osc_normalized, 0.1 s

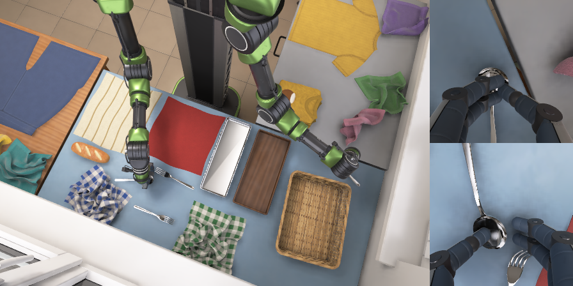R 551 -14 19, 0 0 -100, -96 -27 0, 27, tips 0 -22 145, 12 21 146, -12 21 146. L 173 761 37, -13 7 -99, -85 51 15, 0, tips 0 4 145, 12 -5 146, -12 -5 146. Base. Camera 583 305 1268, -22 -8 -97, -36 93 1

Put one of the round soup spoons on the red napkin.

[0.009, 0.004, 0.003, 0.000, 0.000, 0.000, 0.83, 0.000, 0.031, -0.011, 0.000, -0.025, -0.004, 0.000, -0.021, -0.004, 0.000, 0.000, 0.000, 0.000, 0.000, 0.000, 1.00, 0.000, 0.000, 0.000, 0.000, 0.000, 0.000, 0.000, 0.000, 0.000, 0.000, 0.000, 0.000]
